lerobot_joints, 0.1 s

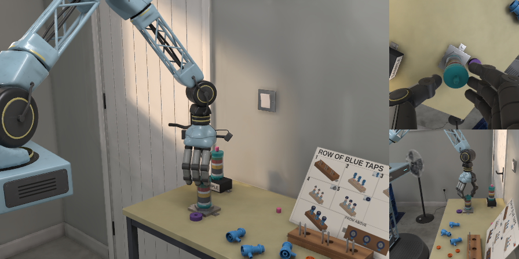R joints -26 46 -27 107 31 37 126, 687 54 851, -4 -2 -100, -83 -56 4, 48, tips 0 -36 175, 30 35 178, 0 35 178, -30 34 178. Torso joints 522. Camera -224 -1079 1387, 60 76 -25, 78 -62 -2
{"j1.pos": -25.8, "j2.pos": 45.8, "j3.pos": -26.8, "j4.pos": 107.0, "j5.pos": 30.7, "j6.pos": 37.0, "j7.pos": 126.0, "grip.pos": 31, "thumb_x.pos": 0.0, "thumb_y.pos": -36.1, "thumb_z.pos": 175.5, "index_x.pos": 30.3, "index_y.pos": 35.3, "index_z.pos": 177.9, "middle_x.pos": 0.0, "middle_y.pos": 35.1, "middle_z.pos": 178.4, "ring_x.pos": -30.3, "ring_y.pos": 34.4, "ring_z.pos": 177.9, "t1.pos": 522.4}

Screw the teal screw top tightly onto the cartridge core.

{"j1.pos": -25.7, "j2.pos": 45.8, "j3.pos": -26.7, "j4.pos": 107.0, "j5.pos": 30.7, "j6.pos": 37.0, "j7.pos": 125.9, "grip.pos": 26, "thumb_x.pos": 0.0, "thumb_y.pos": -32.0, "thumb_z.pos": 175.5, "index_x.pos": 30.3, "index_y.pos": 30.3, "index_z.pos": 177.9, "middle_x.pos": 0.0, "middle_y.pos": 29.4, "middle_z.pos": 177.8, "ring_x.pos": -30.3, "ring_y.pos": 29.3, "ring_z.pos": 177.9, "t1.pos": 522.4}
